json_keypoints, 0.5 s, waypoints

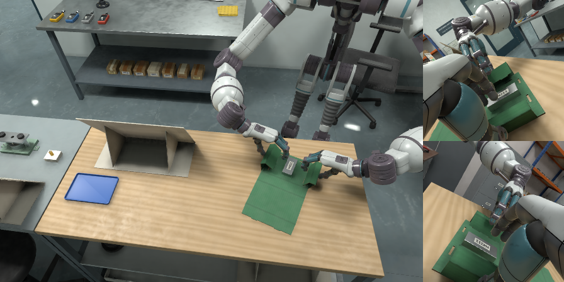R 630 -68 73, 0 40 -92, -1 92 40, 77, tips 21 9 153, 30 106 155, 6 107 154. L 631 108 56, 1 -40 -92, -1 92 -40, 49, tips 21 -23 154, 30 -93 154, 6 -93 154. Base. Camera 1416 72 1042, -57 -32 -76, -46 89 -3
{"right": {"points": [630.8, -116.4, 182.8, 630.5, -113.1, 53.3, 630.0, -23.8, 92.2], "thumb": [21.4, 8.9, 153.2], "index": [29.7, 106.4, 154.6], "middle": [5.9, 107.0, 154.3]}, "left": {"points": [629.9, 156.1, 166.3, 630.3, 139.6, 42.5, 630.8, 76.1, 70.4], "thumb": [21.3, -23.0, 153.8], "index": [30.3, -92.6, 154.3], "middle": [5.9, -93.0, 154.0]}, "base": [0.0, 0.0, 0.000]}

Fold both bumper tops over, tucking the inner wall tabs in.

{"right": {"points": [629.1, -98.3, 183.8, 629.8, -93.2, 54.8, 629.6, -6.3, 93.2], "thumb": [22.0, 11.6, 153.7], "index": [29.7, 106.6, 154.6], "middle": [6.0, 107.2, 154.3]}, "left": {"points": [629.7, 154.6, 166.1, 630.0, 130.6, 45.5, 630.4, 81.3, 67.4], "thumb": [22.2, -28.4, 153.5]}}
